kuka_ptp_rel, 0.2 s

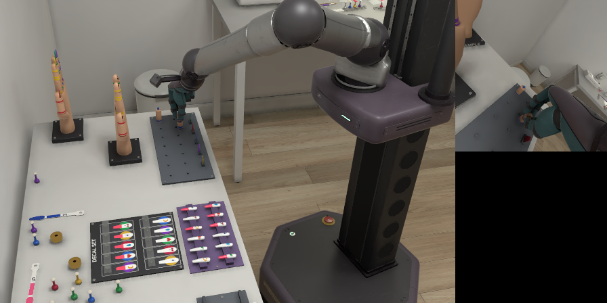R joints -24 65 -60 107 38 24 47, 457 -261 817, 0 -1 -100, -3 -100 1, 6, tips 15 36 124, 24 56 126, 6 58 125, -10 42 56, -22 42 51. Torso joints 653. Base. Camera 922 966 1629, -37 -72 -58, -90 44 1

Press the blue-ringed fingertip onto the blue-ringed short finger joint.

PTP_REL {A1 0.51, A2 0.12, A3 0.57, A4 -0.25, A5 0.14, A6 -0.06, A7 -0.16}
GRIP(0.0)
SET_thumb({thumb_x -0.5, thumb_y 2.5, thumb_z -0.8})
SET_index({index_x 0.2, index_y -2.0, index_z -0.8})
SET_middle({middle_x 0.1, middle_y -1.2, middle_z -0.1})
SET_ring({ring_x -0.3, ring_y 1.2, ring_z -0.2})
